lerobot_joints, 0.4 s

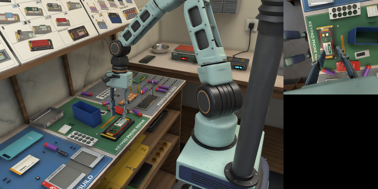R joints 43 26 37 116 -6 45 79, 446 -33 65, -1 20 -98, 99 12 2, 46. Torso joints 328. Base. Camera -89 671 623, 45 -76 -47, -87 -49 -4
{"j1.pos": 42.9, "j2.pos": 25.9, "j3.pos": 37.1, "j4.pos": 115.6, "j5.pos": -5.8, "j6.pos": 45.4, "j7.pos": 79.0, "grip.pos": 33, "t1.pos": 328.4, "forward.pos": 0.0, "left.pos": 0.0, "turn_left.pos": 0.0}

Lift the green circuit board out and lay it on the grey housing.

{"j1.pos": 41.6, "j2.pos": 23.8, "j3.pos": 36.6, "j4.pos": 119.5, "j5.pos": -2.7, "j6.pos": 42.3, "j7.pos": 84.5, "grip.pos": 33, "t1.pos": 328.4, "forward.pos": -0.1, "left.pos": 0.1, "turn_left.pos": 0.0}
